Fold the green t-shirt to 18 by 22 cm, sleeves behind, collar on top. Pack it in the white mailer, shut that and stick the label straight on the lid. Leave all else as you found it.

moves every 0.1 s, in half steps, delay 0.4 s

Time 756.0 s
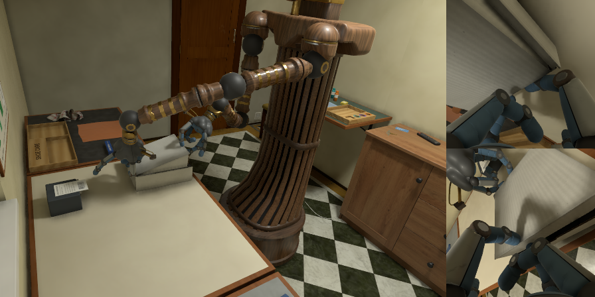C527 R468671565443563447557577529021t500486666i474500614m501527679r360500661e544677686 L412686535486595528543531415032t500525670i474500613m500473678r361500661e517584541

R502508502
R502504500500500500500
R500502500
hold
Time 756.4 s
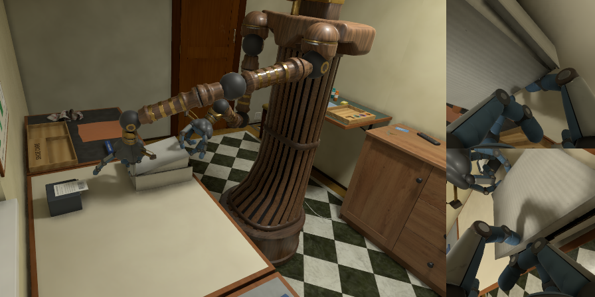C527 R468674566442562447557577529021t500487666i474500614m501527679r360500661e544678688 L412686534486595528543531415032t500524668i474500613m500472679r361500661e517584541

hold
hold
R500498500503500494500
R498496500506500489500
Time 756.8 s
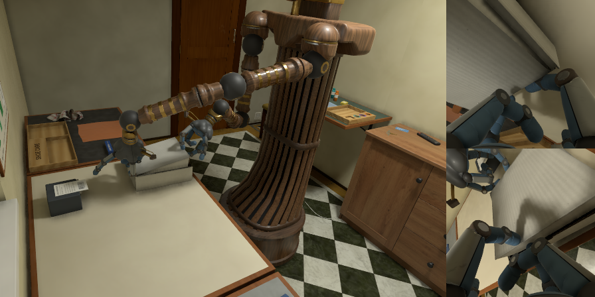C527 R468674566443563447557577529021t500487666i474500614m501527679r360500661e545678689 L412686534486595528543531415032t500524668i474500613m500472679r361500661e517584541

R498494502507500485500
R500492502510500481500
R498492502510500480500
R498492500510500480500t500489509m498500500
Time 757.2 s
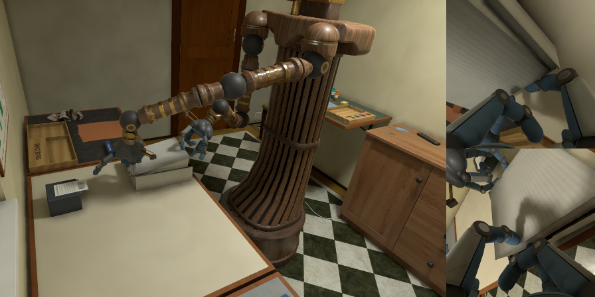C527 R468674566445566449560574531021t500487666i474500614m501527679r360500661e544677686 L412686534486595528543531415032t500523668i474500613m500472679r361500661e517584541

R498492502510500478500t500484512m497501501
R500492502512500478500t500486510m496503501 Lt500492502m499501499
R500492502512500480500t500499500m499502501 Lt500494503m498502499
R500494502509500483500t500506496m501500500 Lt500498504m498503499
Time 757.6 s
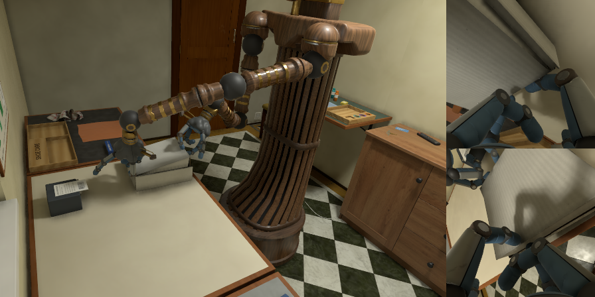C527 R468674566455577454570562535021t500485667i474500614m501526678r360500661e540675677 L412686534486595528543531415032t500523668i474500613m500472679r361500661e517584541

Rm502499500 Lt500503504m499501500
Rt500504498 Lt500504503m501500500
Rt500501500m501506499 Lt500500499
Rt500500501
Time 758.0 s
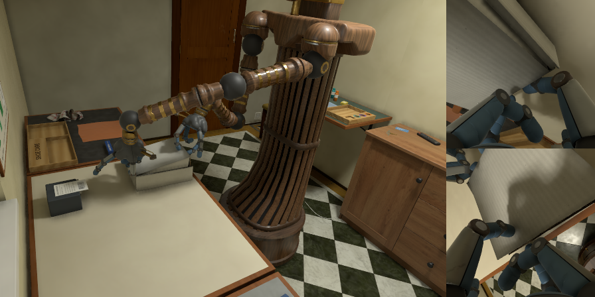C527 R468673566468586460578548540032t500476674i474500614m498528679r360500661e535672668 L412686535486595528543531415025t500518671i474500613m499473678r361500661e518583540

Rt500498502 Lm500499500
Rm500506499
Rt500502499m500507500 Lt500501501
Rt500503497m500507500 Lt500501502
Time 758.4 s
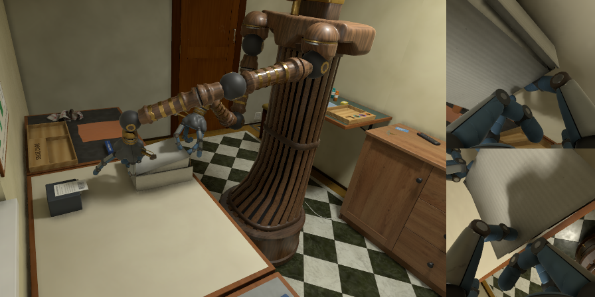C527 R468673566468586461579547540032t500479673i474500614m500531678r360500661e535672667 L412686534486595528543531415027t500520672i474500613m500474678r361500661e518583540

Rt500502498m500509501 Lt500502503
Rm500509501
Rt500499501m500509501 Lt500499498
Rt500498502m500509501
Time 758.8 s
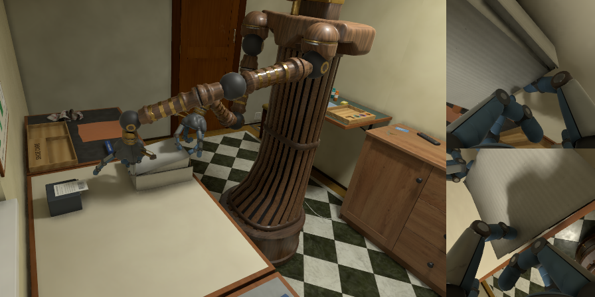C527 R468673566468586461579547540038t500480673i474500614m500538678r360500661e535672667 L412686535486595528543531415028t500520673i474500613m500473678r361500661e518583540

Rt500498502m500509500
Rm500509500
Rt500502498m500509500 Lt500501501
Rm500510500 Lt500501502
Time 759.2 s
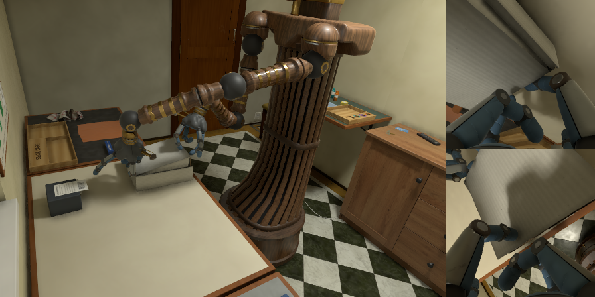C527 R468673566468586461579547540049t500480673i474500614m500548679r360500661e535672667 L412686534486595528543531415028t500520673i474500613m500473678r361500661e518583540

R499498504m500510500 Lt500502502
R497498504500500498500m500509500
R495498503501500496500t500499501 Lt500499498
R493498505501500496500t500498502m500503500 Lt500498498
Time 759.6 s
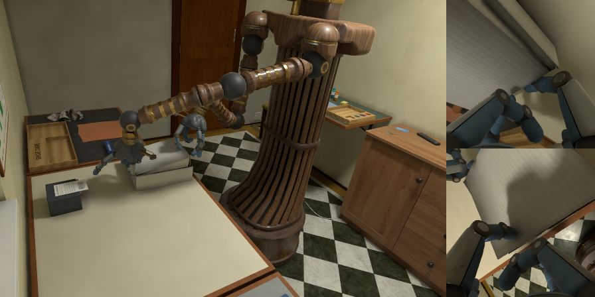C527 R468673566468586461579547540059t500480672i474500614m500559679r360500661e535672667 L412686534486595528543531415028t500521673i474500613m500473678r361500661e518583540

R493500507503500494500t500497503
R493500507503500494500t500497503
R493500507503500494500t500497503 Lt500501501
R495502507503500494500t500496503 Lt500502502
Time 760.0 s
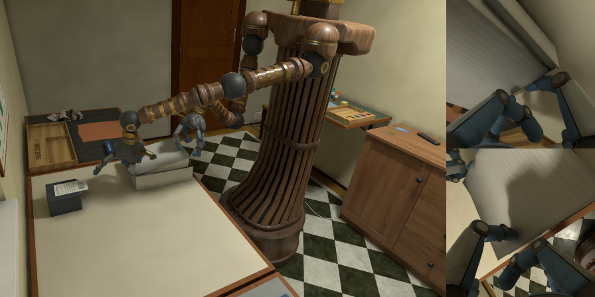C527 R467673566470587461580545540067t500480673i474500614m500567679r360500661e534671666 L412686534486595528543531415028t500520672i474500613m500473678r361500661e518583540

R495502507503500494500t500496503 Lt500502502
R497504507503500494500t500496503
R497506506501500494500t500494504 Lt500498498
R499508506501500496500t500495503
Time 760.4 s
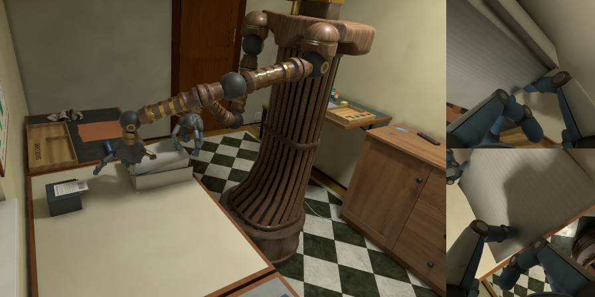C527 R466673568474589464582540541072t500476677i474500614m500567679r360500661e532670664 L412686535486595528543531415028t500521673i474500613m500473678r361500661e518583540

R499510506
R499512506502500498500t500500499
R501510506t500504497 Lt500501501
R501510504501500496500t500508495 Lt500502502
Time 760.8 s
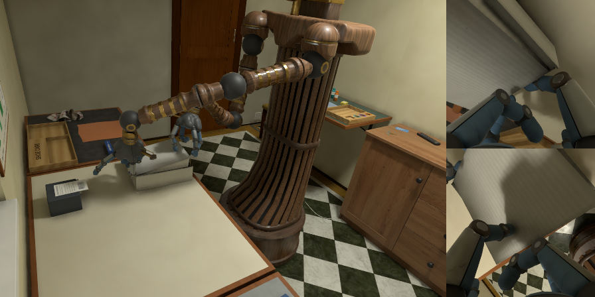C527 R465675568477591465583537542077t500470681i474500614m500567679r360500661e531670663 L412686534486595528543531415027t500520672i474500613m500473678r361500661e518583540

R501512504t500510493 Lt500502503
R501510504t500510494
R501510504t500506497 Lt500499498
R502510502t500500503
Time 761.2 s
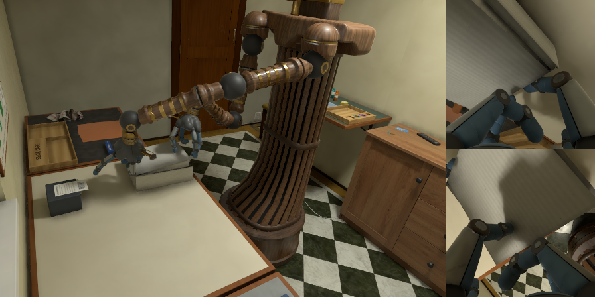C527 R465677569479592466583535543076t500472679i474500614m500567679r360500661e531670664 L412686534486595528543531415028t500520673i474500613m500473678r361500661e518583540

R502510502t500496505
R502510500t500493505
R502510500t500487506 Lt500500501
R502510502t500483506 Lt500501502
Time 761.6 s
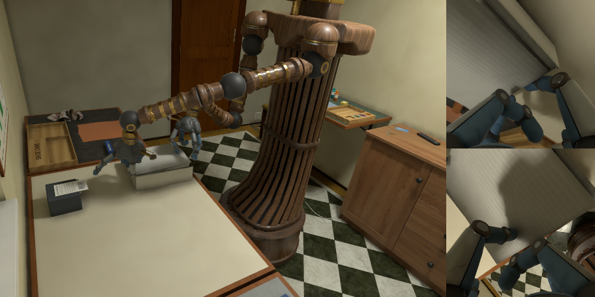C527 R465680570479592466584535543067t500480674i474500614m500567679r360500661e532671665 L412686535486595528543531415028t500520673i474500613m500473678r361500661e518583540

R502508502t500484505 Lt500502502
R502506502t500492501
Rt500505497 Lt500499498
Rt500516493 Lt500498498
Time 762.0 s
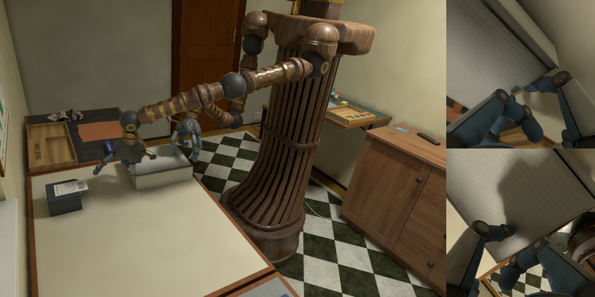C527 R465682570479592466584535543080t500468682i474500614m500567679r360500661e532671667 L412686534486595528543531415028t500521673i474500613m500473678r361500661e518583540

Rt500525489
Rt500524488
Rt500520490 Lt500501501
R502500502t500506498 Lt500501502
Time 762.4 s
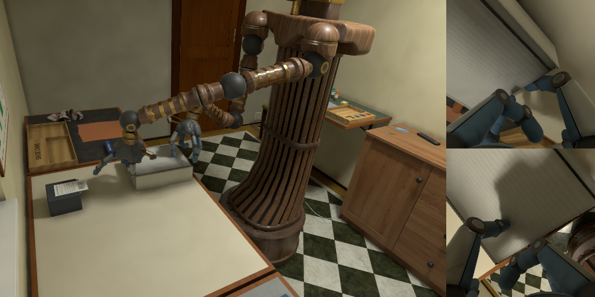C527 R465683570479592466583535542082t500465681i474500614m500567679r360500661e532671667 L412686535486595528543531415028t500521672i474500613m500473678r361500661e518583540

R502502502t500491507 Lt500502502
R502504502t500476513
R500504500t500485506 Lt500499498
R500504500t500490501
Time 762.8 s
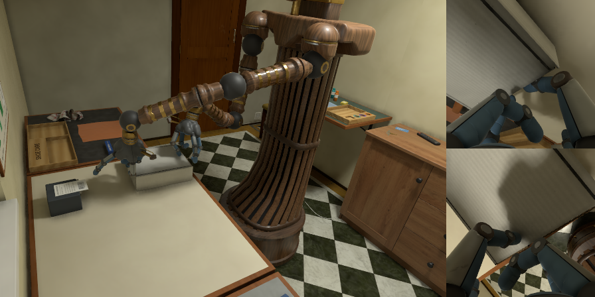C527 R465683570479592466584535543056t500491669i474500614m500567679r360500661e532671667 L412686535486595528543531415028t500521673i474500613m500473678r361500661e518583540

R500508502t500490501 Lt500498498
R500506502t500490501
R500506502t500496499 Lt500500501
Rt500505496 Lt500502502
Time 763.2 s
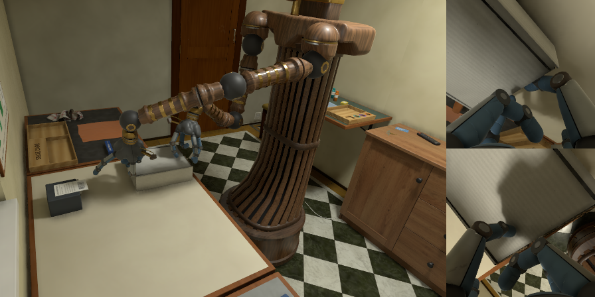C527 R465684570479592466584535543073t500474677i474500614m500567679r360500661e533671667 L412686534486595528543531415028t500520673i474500613m500473678r361500661e518583540

R500504502t500511498 Lt500502503
Rt500507503
Rt500507502 Lt500499498
R504502503t500508501
